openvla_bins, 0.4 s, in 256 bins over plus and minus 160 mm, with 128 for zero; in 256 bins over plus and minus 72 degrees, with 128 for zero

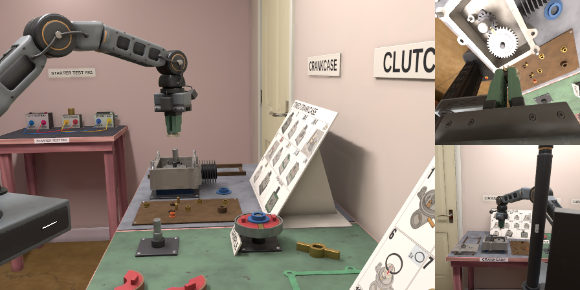R -128 -48 1212, 2 99 17, 94 4 -35, 7. Base. Camera 354, -2 -98 -17

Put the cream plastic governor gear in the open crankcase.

108 119 187 128 97 122 12 128 128 128
